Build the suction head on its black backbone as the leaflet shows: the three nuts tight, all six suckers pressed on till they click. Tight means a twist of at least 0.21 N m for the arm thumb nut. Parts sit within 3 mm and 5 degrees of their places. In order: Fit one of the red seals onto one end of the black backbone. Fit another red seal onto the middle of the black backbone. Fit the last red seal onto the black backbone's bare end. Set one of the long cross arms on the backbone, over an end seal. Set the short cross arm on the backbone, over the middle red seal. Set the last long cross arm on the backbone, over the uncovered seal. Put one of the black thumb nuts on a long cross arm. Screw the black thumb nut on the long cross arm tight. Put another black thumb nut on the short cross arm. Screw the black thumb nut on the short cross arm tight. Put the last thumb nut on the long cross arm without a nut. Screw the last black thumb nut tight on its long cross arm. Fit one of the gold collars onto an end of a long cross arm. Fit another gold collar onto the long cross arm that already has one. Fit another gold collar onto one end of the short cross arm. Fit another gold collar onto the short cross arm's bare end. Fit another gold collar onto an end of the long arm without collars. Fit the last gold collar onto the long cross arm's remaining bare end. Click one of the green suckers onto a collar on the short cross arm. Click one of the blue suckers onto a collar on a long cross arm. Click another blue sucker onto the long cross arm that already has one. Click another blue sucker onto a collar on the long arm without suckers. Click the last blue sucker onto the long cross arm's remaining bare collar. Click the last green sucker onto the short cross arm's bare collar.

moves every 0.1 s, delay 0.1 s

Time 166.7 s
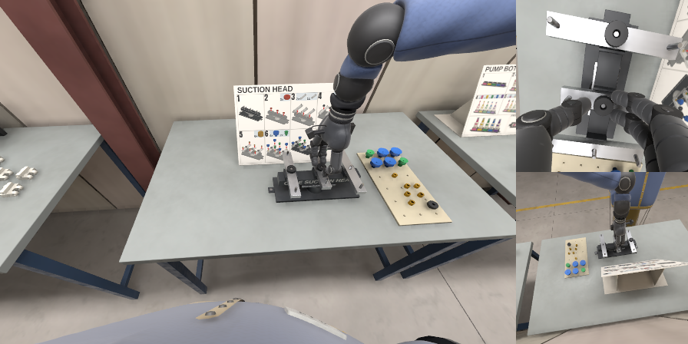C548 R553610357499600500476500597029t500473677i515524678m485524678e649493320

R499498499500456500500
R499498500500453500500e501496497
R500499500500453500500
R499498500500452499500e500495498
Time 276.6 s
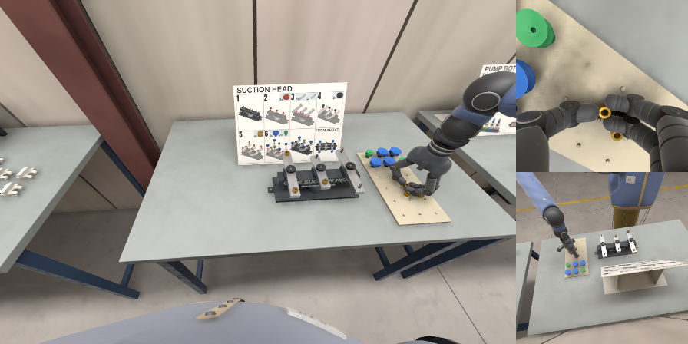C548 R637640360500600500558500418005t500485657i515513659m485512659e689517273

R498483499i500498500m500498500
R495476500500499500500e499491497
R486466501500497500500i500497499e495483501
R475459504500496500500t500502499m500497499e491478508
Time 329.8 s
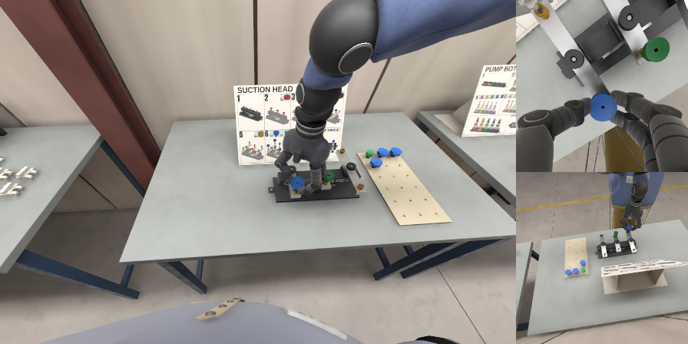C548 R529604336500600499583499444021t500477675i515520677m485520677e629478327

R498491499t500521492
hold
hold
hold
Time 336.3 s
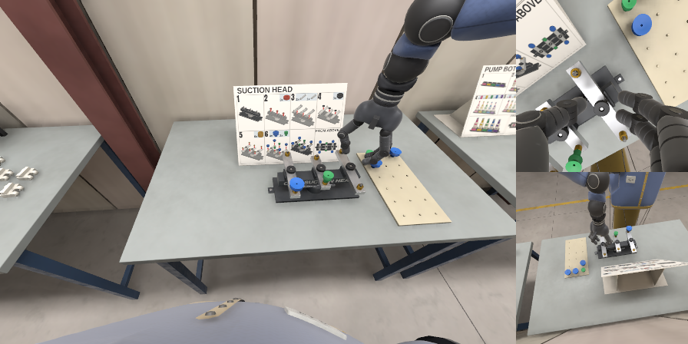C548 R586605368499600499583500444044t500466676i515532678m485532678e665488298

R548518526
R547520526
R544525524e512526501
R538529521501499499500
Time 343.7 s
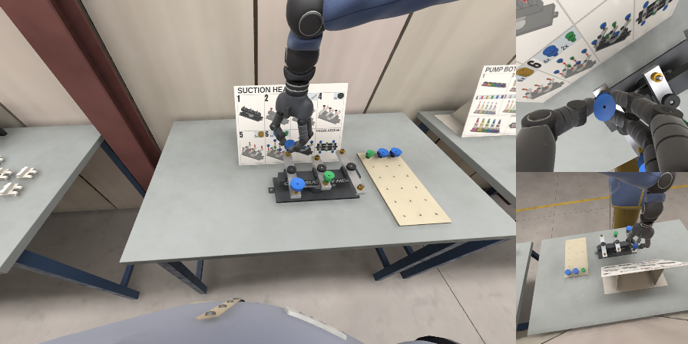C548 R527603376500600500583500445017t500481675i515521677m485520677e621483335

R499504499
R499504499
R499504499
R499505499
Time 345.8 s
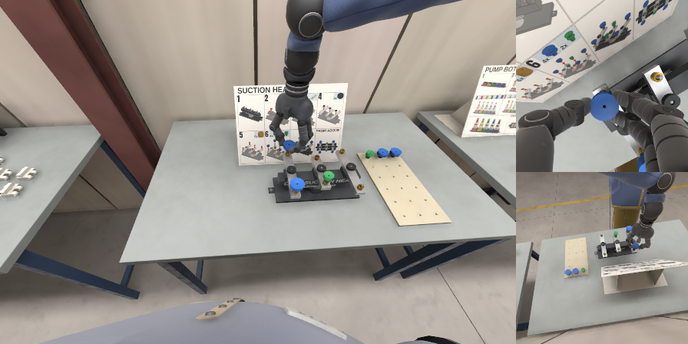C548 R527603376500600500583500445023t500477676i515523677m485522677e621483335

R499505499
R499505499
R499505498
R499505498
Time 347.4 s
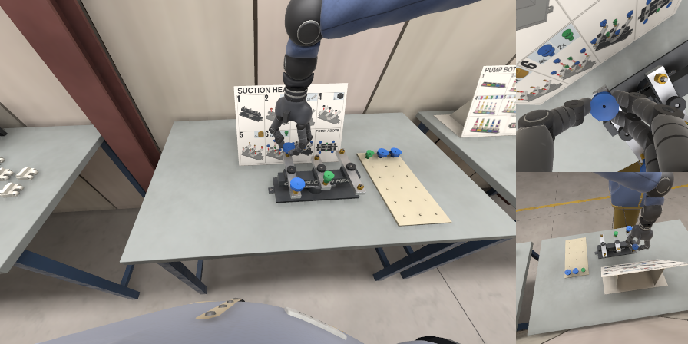C548 R527606376500600500583500445023t500476676i515523677m485522677e621484336

R499496498
hold
Rt500525489i500482494
hold
R499499499
hold
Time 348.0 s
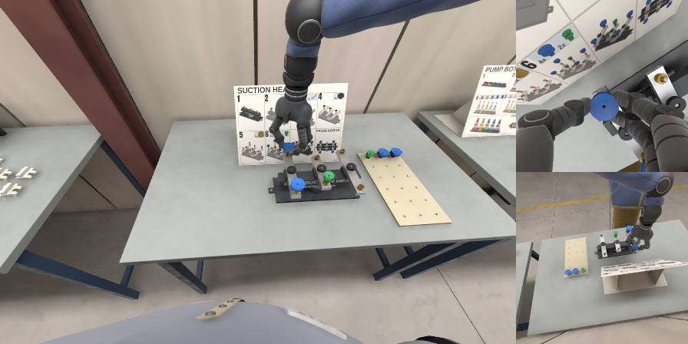C548 R527606376500600500583500445023t500476676i515523677m485522677e621484336

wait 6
Rt500524491i500483495m500484495
Rt500512496i500492498m500492498
Rt500499500i500500501m500500501
Rt500498500i500502500m500502500
Rt500498500i500503500m500503500
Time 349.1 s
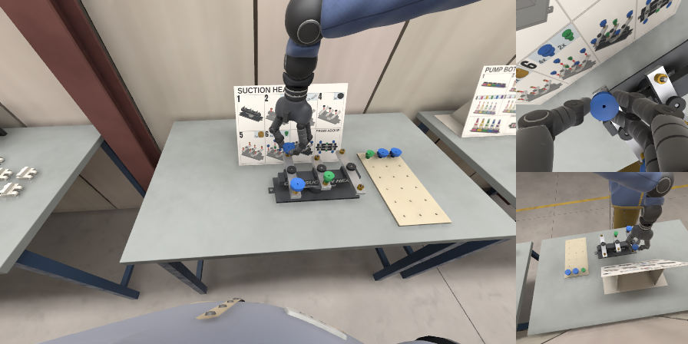C548 R527606376500600500583500445027t500474677i515524678m485522678e621485336

Rt500498499i500503499m500504499
Rt500494499i500507500m500507500
Rt500493499i500508500m500509500
Rt500495500i500505501m500506501
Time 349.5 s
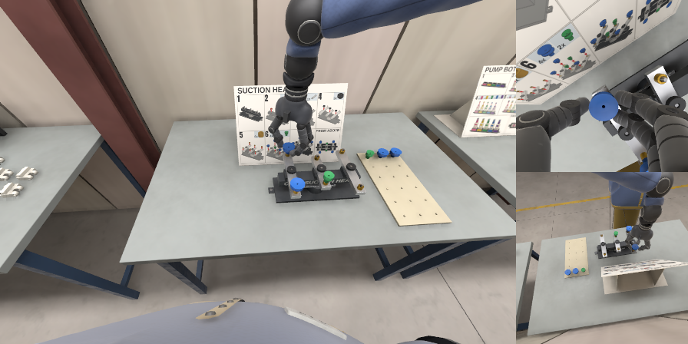C548 R527606376500600500583500445040t500468676i515530677m485529677e621485336

hold
Rm500500501
R498494499i500499500
R498486498
R505478499
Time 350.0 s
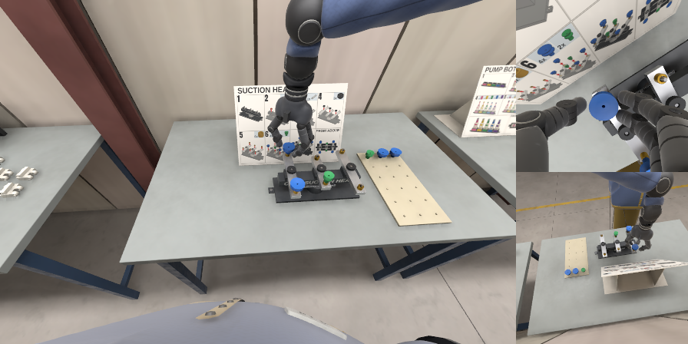C548 R527605376500600500583500445044t500466676i515532678m485532678e621483335

R515475502
R531480506
R546491508e532500478
R556500510500501500500e537505476
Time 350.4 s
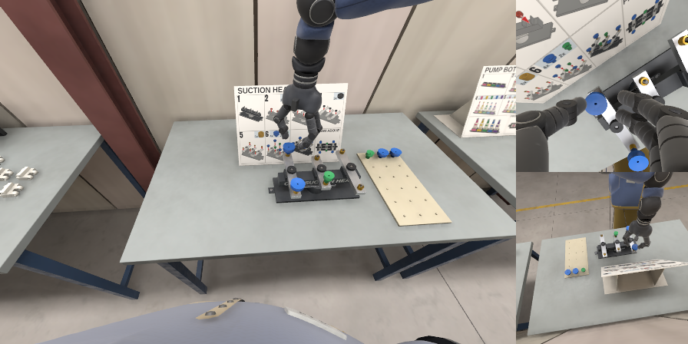C548 R536597378500600500583500445044t500466676i515532678m485532678e631481328

R558505511e537509477
R558507511
R557508510
R557509510
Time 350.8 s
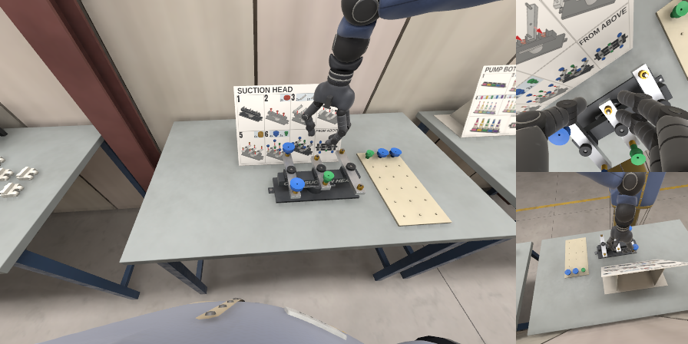C548 R561599383499600500583501444044t500466676i515532678m485532678e646485318

R558509510e526511480
R558509511500501498500
R558509510
R557509510
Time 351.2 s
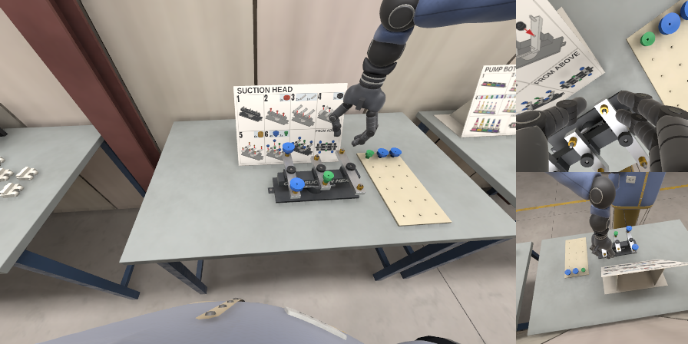C548 R585604388499600499582500443044t500466676i515532678m485532678e657490310

R557509511e521513483
R556509511e517511485
R557509511e516511486
R557511511501501499500e515513488
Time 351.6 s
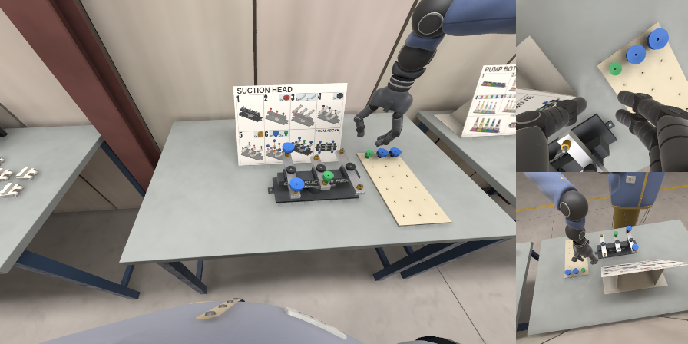C548 R610608393499600499582500443044t500466676i515532678m485532678e665495303

R556513510e513514491
R553518509e511516495
R550523509e509518499
R539527507500500499500e506518503
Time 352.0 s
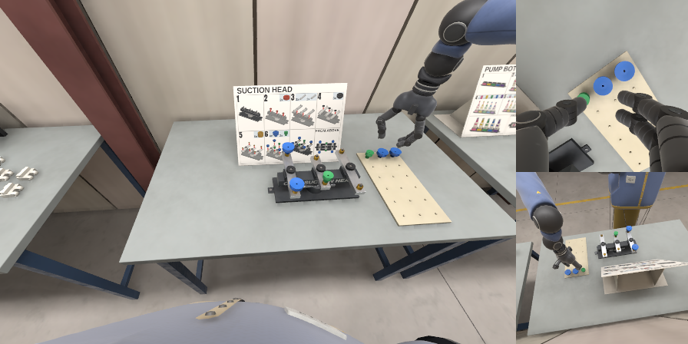C548 R634616398499600500582500443044t500466676i515532678m485532678e670501299

R524527505
R510519502
hold
R498499499
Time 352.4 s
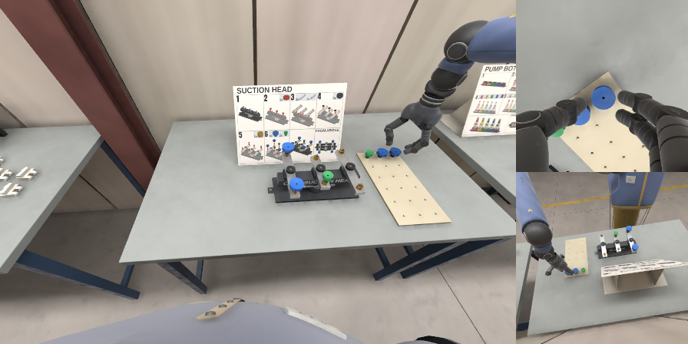C548 R643625400500600499582500443044t500466676i515532678m485532678e671505300

hold
hold
R499502500
R498506501
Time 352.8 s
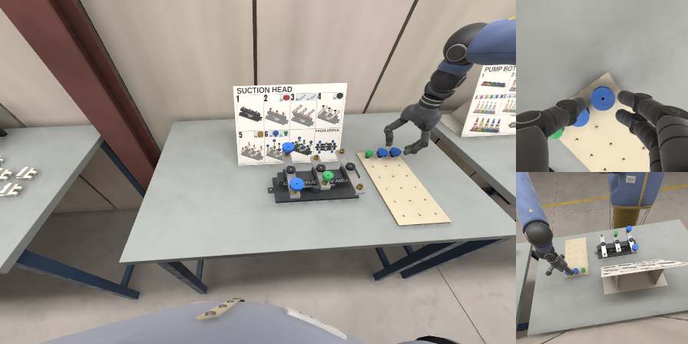C548 R643625400500600500582500443044t500466676i515532678m485532678e671505300

R498509500
R498509500
R499508499
R499507499
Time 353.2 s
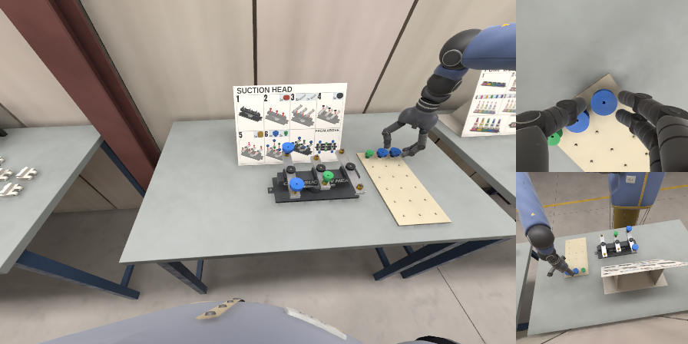C548 R643630400500600500582500443044t500466676i515532678m485532678e671507302

R499505499
R498502499e502509502
R498500499e503509501
hold
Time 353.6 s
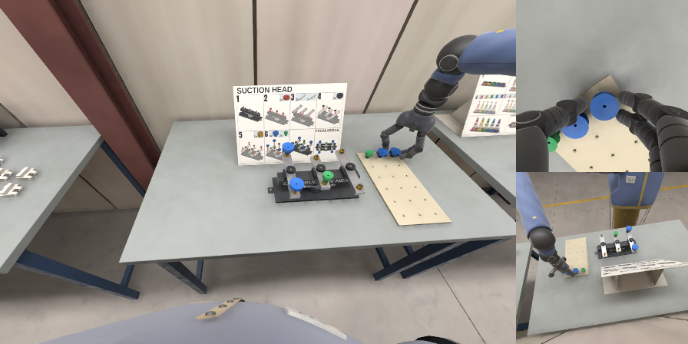C548 R643632400500600500582500443044t500466676i515532678m485532678e672510302

hold
Rm500499500
Rt500504500i500495500m500494500
hold
Rt500504500i500495500m500494500
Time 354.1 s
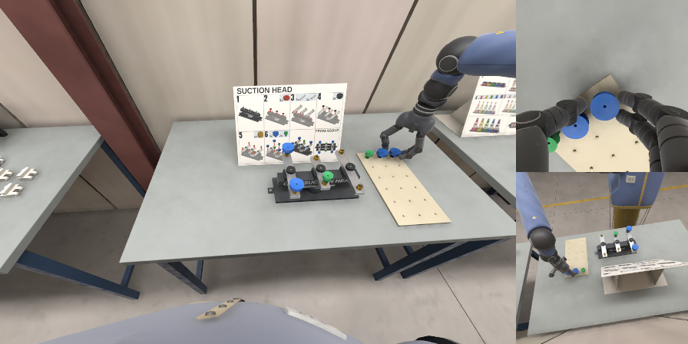C548 R643633400500600500582500443040t500468676i515530678m485529678e672510302

Rt500504500i500495500m500494500
Rt500504500i500495500m500494500
Rt500504501i500495500m500499500
Rt500504499i500497499m500496498
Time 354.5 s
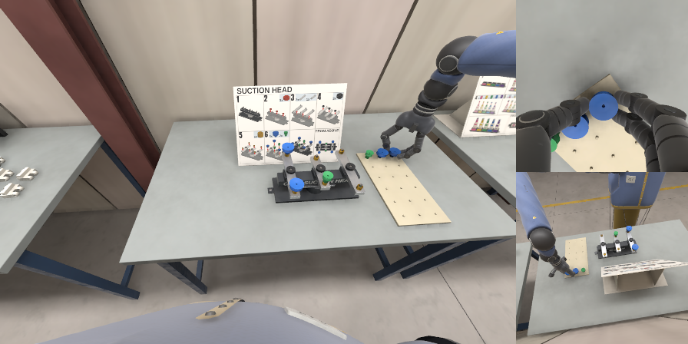C548 R643633400500600500582500443031t500472676i515526678m485524679e672510302

Rt500512496i500490497m500489496
Rt500519492i500484494m500482494
Rt500514495i500487496m500486496
Rt500515494i500485495m500484495
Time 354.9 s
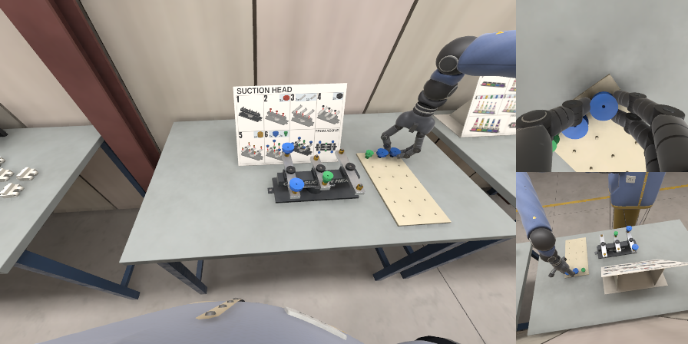C548 R643633400500600500582500443025t500475675i515524678m485523678e672510302

Rt500517494i500484495m500483495
Rt500519493i500483494m500482494
Rt500520492i500482493
Rt500520492i500481493m500481493
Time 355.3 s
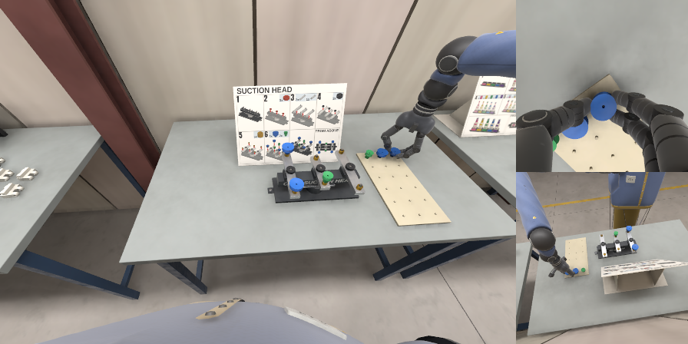C548 R643633400500600500582500443022t500478675i515522677m485521678e672510302

R499496500
R499492500
R498486500
R497480498t500516494i500485495m500485495
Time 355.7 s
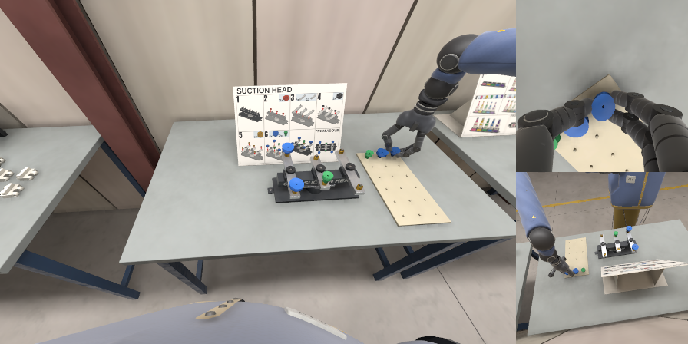C548 R643630400500600500582500443019t500478675i515520677m485519677e672509301

R490477490t500512496i500489496m500489496
R479476480
R468476470
R460477463t500515495i500488496m500488496e505490484
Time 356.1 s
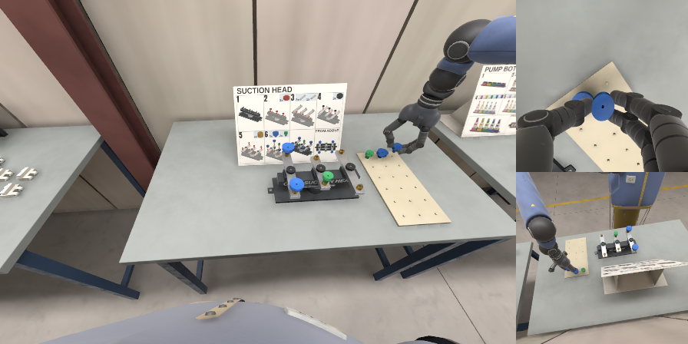C548 R635621393500600500582500443019t500478675i515520677m485518677e674505296

R456479461t500517493i500486495m500486494e504490485
R455481459t500519492i500484494m500484494e504493487
R455482459e503493489
R455483460t500520492i500483494m500483494e501491491
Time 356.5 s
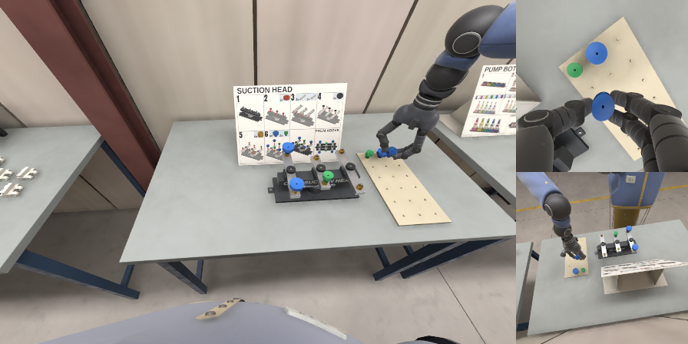C548 R617613376501600501582500443018t500478675i515520677m485518677e676501289

R454483459
R454483459
R454483459499500501500
R454484459e496488498
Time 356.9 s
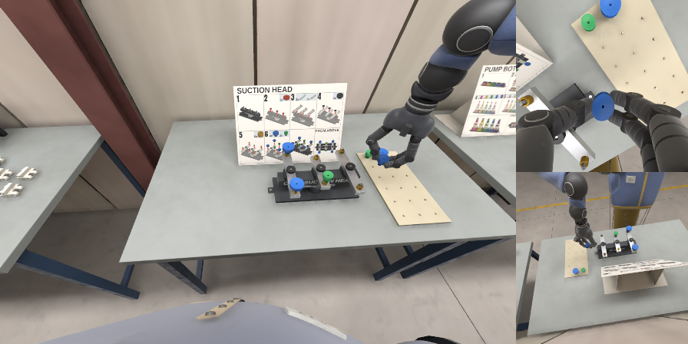C548 R599606359501600501582500443018t500479675i515519677m485518678e675496287

R456485460e493486501
R457486461e490482502
R463491467e487477500
R472496476e488480500
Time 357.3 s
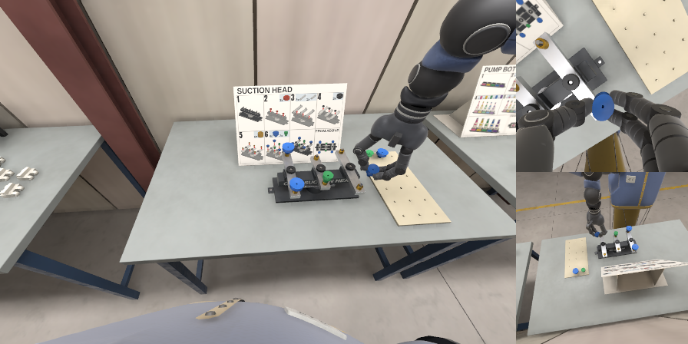C548 R582601344501600501582500443017t500479675i515519677m485518677e670487288

R483499485
hold
hold
Rt500514495i500488496m500488495
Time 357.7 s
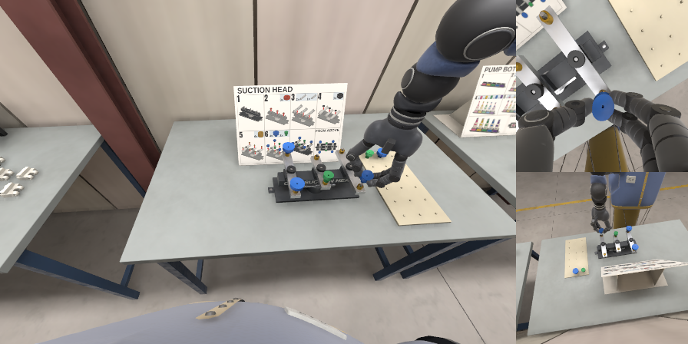C548 R579601340500600500582500443017t500479675i515519677m485518677e668484289

Rt500513496i500489497m500489496
R498499499
R498501499i500489496
R499502499
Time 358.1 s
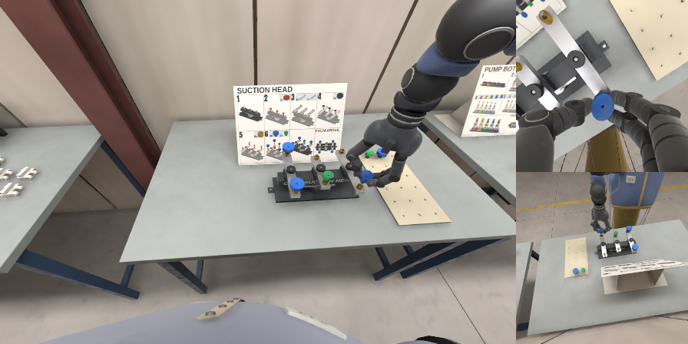C548 R578602340500600500582500443018t500478676i515520678m485518678e668484289

R500503499
R500503499
R499504499
R498504499
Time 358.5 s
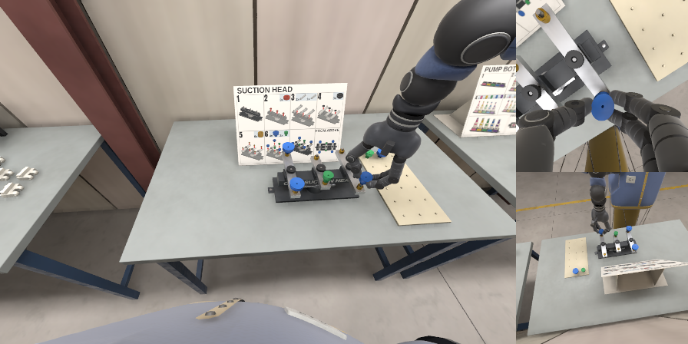C548 R579604340500600500582500443018t500478676i515519678m485518678e668485290

R498504499
R499504499
R499505499t500516493i500487495m500487495
R499505499t500519492i500485494m500485494
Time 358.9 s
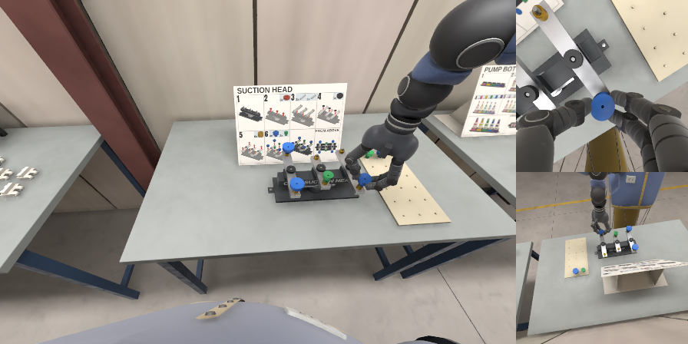C548 R579605340500600500582500443019t500478676i515520677m485519678e668486291

Rt500521491i500483493m500483493
Rm500482493
Rt500518493i500484495m500483494
Rt500520491i500482493m500481493
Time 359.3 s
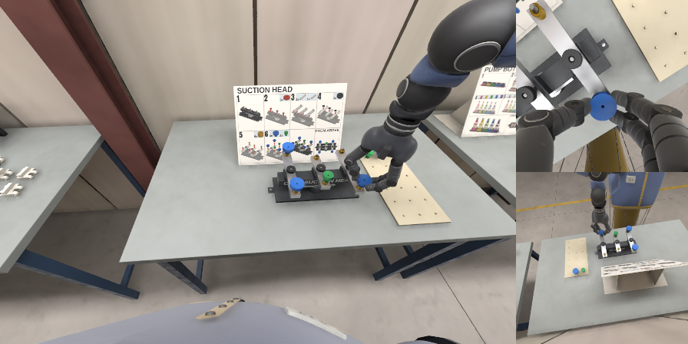C548 R579606340500600499582499443021t500477676i515521677m485520678e668487291

R498501499t500521491
R498503499
R498505499
R498507499
hold
R499507499
R499506499
R499503499
R499500499
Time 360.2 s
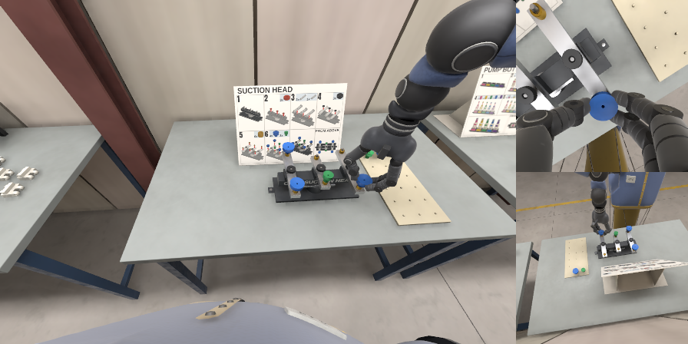C548 R579606340500600499582499442023t500476676i515522677m485520678e668487292

R499497499e503500495
R499496499
hold
hold
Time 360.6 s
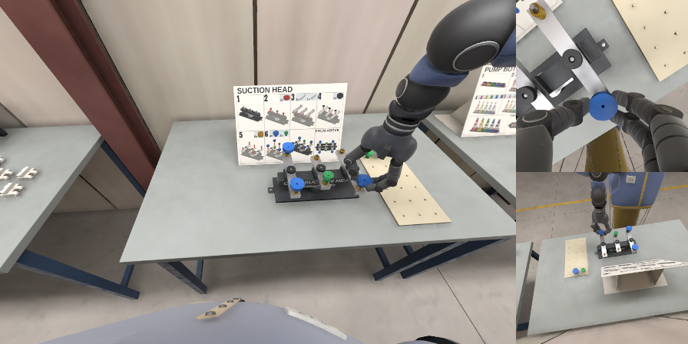C548 R579606340500600499582499442024t500475676i515522677m485520678e668486291

R499498499500500500500
hold
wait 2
R499499499500500500500
hold
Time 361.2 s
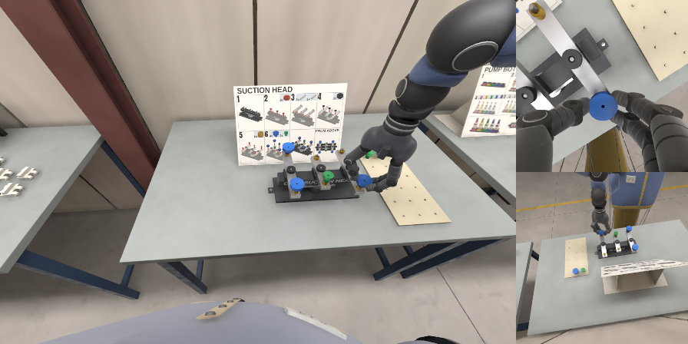C548 R579606340500600499582499442024t500475676i515522677m485520678e668486291

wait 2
Rt500522491i500484495m500483494
Rt500510497i500492498m500492498
Rt500499500i500501500m500501500
Rt500498500i500502500m500502500
Rt500498500i500503500m500503500
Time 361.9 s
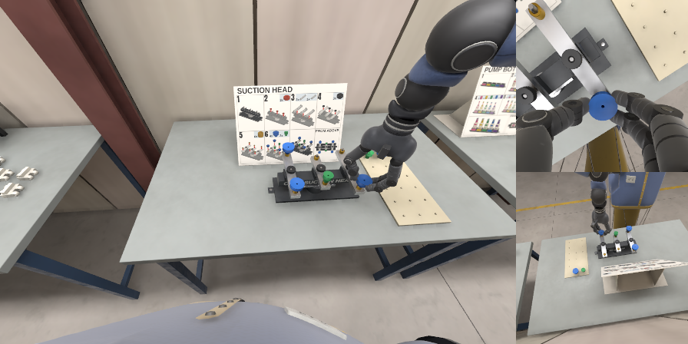C548 R579606340500600498582499442027t500472677i515523678m485521678e668486292

Rt500498500i500504500m500504500
Rt500494500i500508500m500510500
Rt500493499m500511499
Rt500496500m500507500
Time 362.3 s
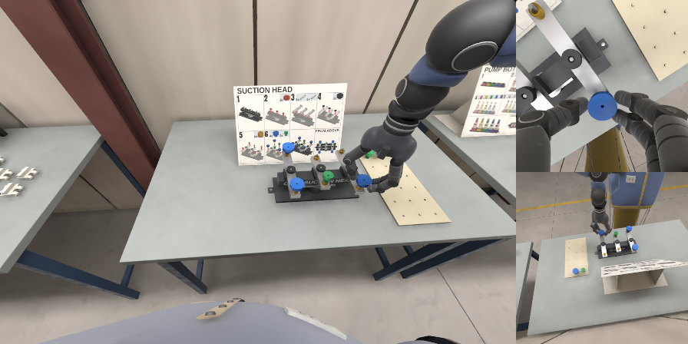C548 R579606340500600498582499442041t500466677i515530678m485530678e668486291

Rt500500499m500502500
Rt500502500
R499493499501500500500
R499485499502500500500
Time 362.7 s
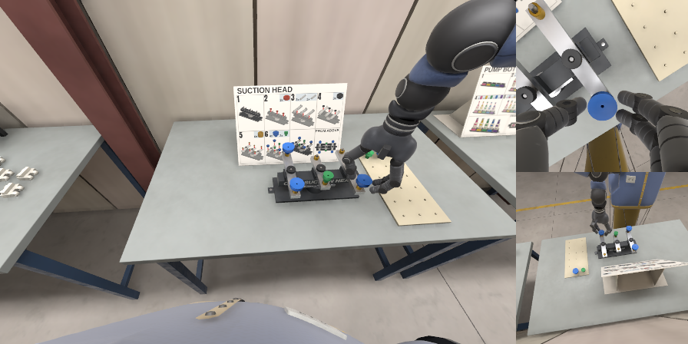C548 R579606340500600499582499442043t500466676i515532678m485532678e668486291

R502480504
R508479511
R518487523e505502492
R529499533e507508496
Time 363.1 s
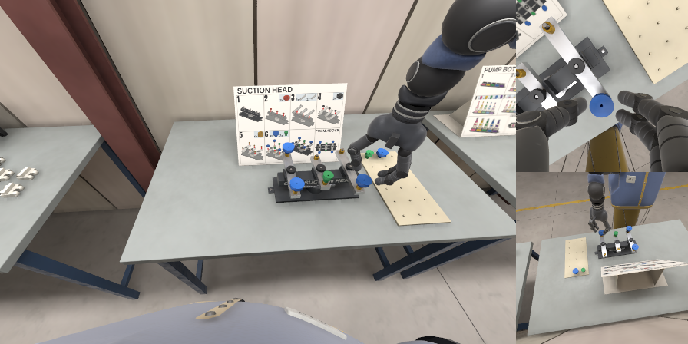C548 R583598345500600500582500442043t500467676i515532678m485532678e670485287

R535509540e507514502
R536515541e506516505
R535517541e504516508
R535518541e502515510
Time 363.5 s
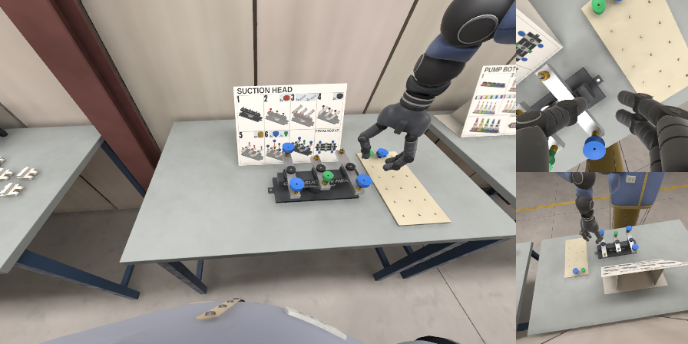C548 R598604363499600499582500442043t500467676i515532678m485532678e671490289

R534518540501500499500e501514512
R534519540e500514513
R535520540e498514515
R535521541e497515517
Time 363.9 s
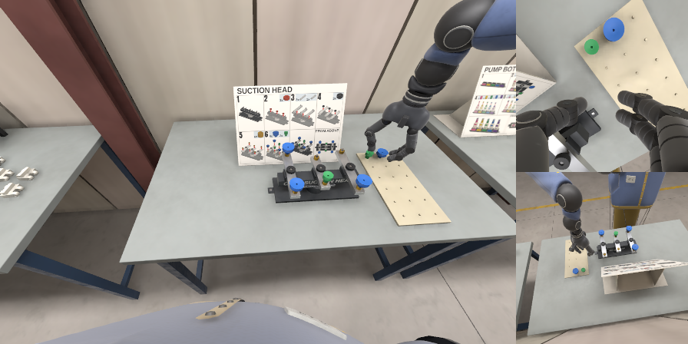C548 R613612380499600499582500442043t500467676i515532678m485532678e670495294

R533521539e496515519
R532521538e495514519
R526521531
R519520522
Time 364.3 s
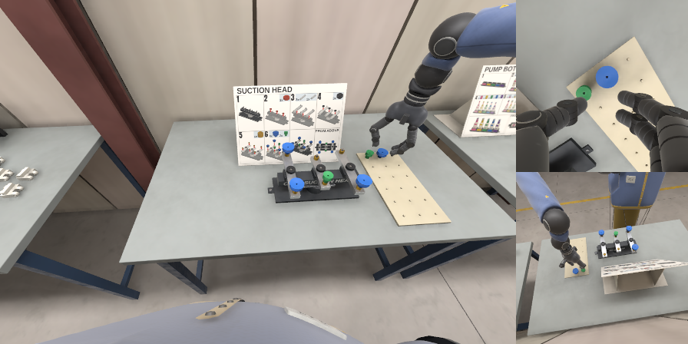C548 R626622396499600499582500442043t500467676i515532678m485532678e668500302

R510512512
R503504504
hold
hold
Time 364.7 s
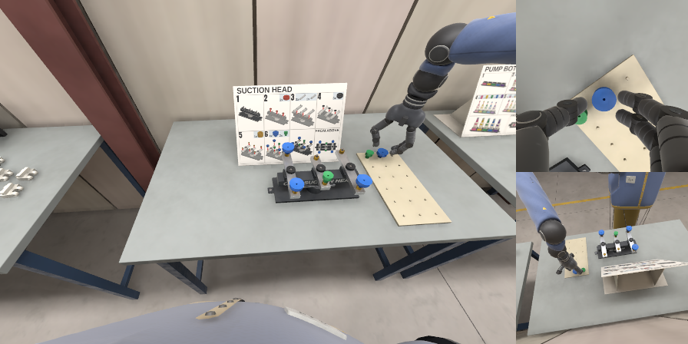C548 R629625399500600500582500442043t500467676i515532678m485532678e667502304

R499503499
R499508499e504514503
R499511499e506519503
R499510499e505519504
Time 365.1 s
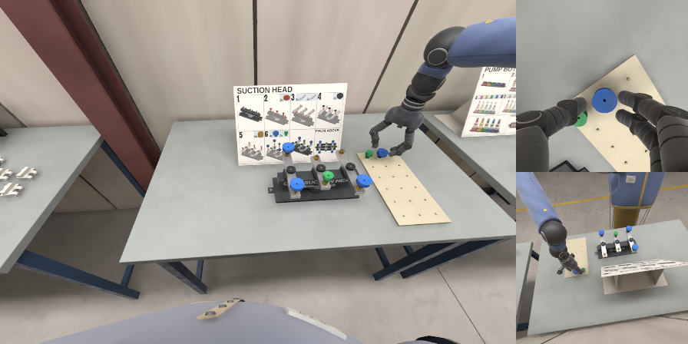C548 R629629399500600500582500442043t500467676i515532678m485532678e669506304

R499508500500499500500
R499507499
R498504499
R498502499
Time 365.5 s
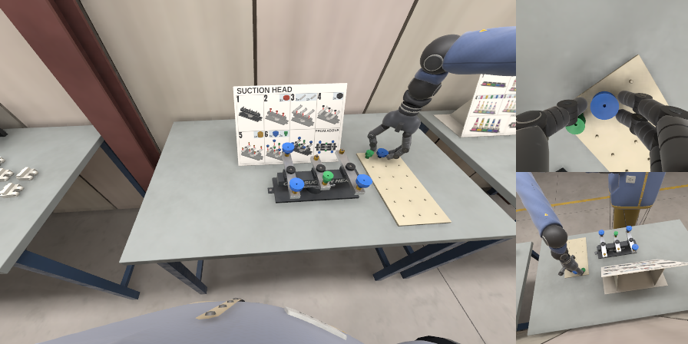C548 R629632399500600500582500443043t500467676i515532678m485532678e670509305

hold
hold
Rt500503500i500496500m500496500
Rt500504500m500495500
Rt500504500i500496500
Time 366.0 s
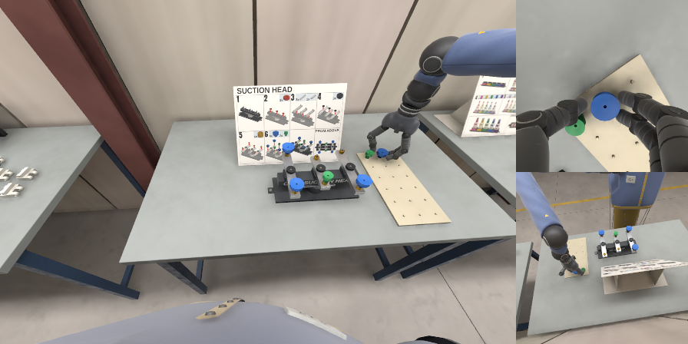C548 R629633399500600500582500443038t500469676i515530678m485530678e670509305

Rt500504500i500496500m500495500
Rt500504500i500496500m500495500
Rt500504500i500496500
Rt500499500i500501500m500499500
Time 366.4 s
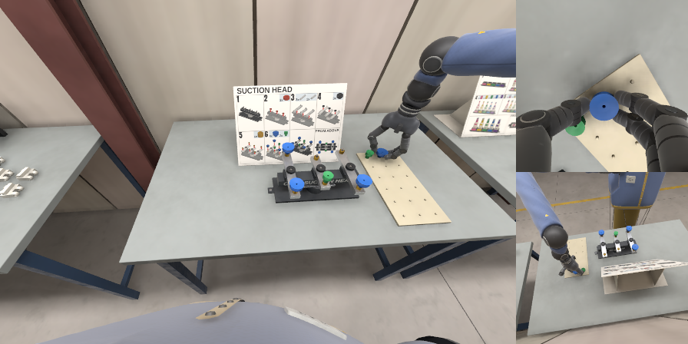C548 R629632399500600500582500443031t500473676i515527678m485526678e670509305

Rt500508497i500494498m500494498
Rt500517494i500487496m500487496
Rt500523491i500482494m500482494
Ri500482494m500482494
